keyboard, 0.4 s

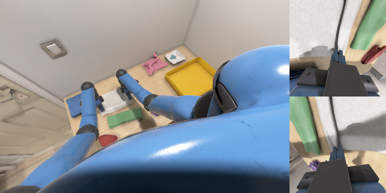R -121 817 396, 16 93 -34, -40 38 83, 5. L -330 816 293, 17 93 -34, 41 -38 -83, 5. Base. Camera 851, 0 90 45, 100 0 0

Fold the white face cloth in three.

R> a2 f5 w4 k3 l1 L> a2 f6 w5 k3 l1
